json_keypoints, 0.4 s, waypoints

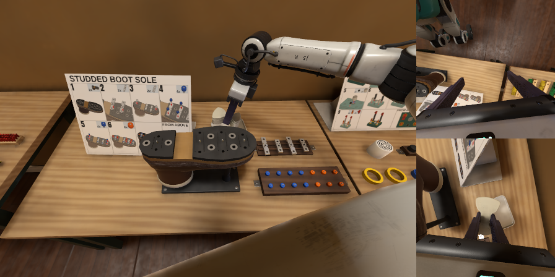R 547 -232 853, 8 17 -98, 78 -62 -4, 27. L 365 381 1088, 0 0 -100, 0 100 0, 128. Base. Head -18 52. Camera 142 -23 1305, 59 -19 -79, -31 -95 0
{"right": {"points": [537.0, -252.3, 970.7, 528.7, -218.0, 853.6, 565.3, -246.9, 851.9]}, "left": {"points": [365.6, 380.6, 1208.0, 365.4, 454.6, 1088.1, 365.6, 306.6, 1088.0]}, "base": [0.0, 0.0, 0.000], "head": [-0.315, 0.907]}

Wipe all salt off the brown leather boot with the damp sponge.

{"right": {"points": [503.9, -203.8, 1004.4, 504.2, -174.6, 886.2, 520.2, -213.6, 884.1]}, "left": {"points": [365.4, 380.5, 1208.2, 365.3, 454.6, 1088.3, 365.5, 306.6, 1088.2]}, "head": [-0.314, 0.907]}
